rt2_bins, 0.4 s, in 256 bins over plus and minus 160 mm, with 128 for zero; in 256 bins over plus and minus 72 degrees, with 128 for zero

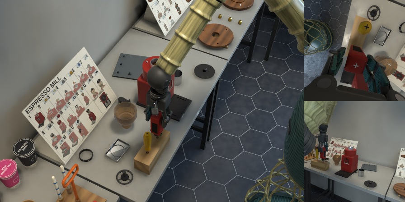R 682 -14 201, 1 -1 -100, 96 -27 2, 60. Base. Camera 485 972 1452, 14 -64 -75, -98 -21 0

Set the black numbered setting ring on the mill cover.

0 130 129 171 128 129 123 119 128 128 128
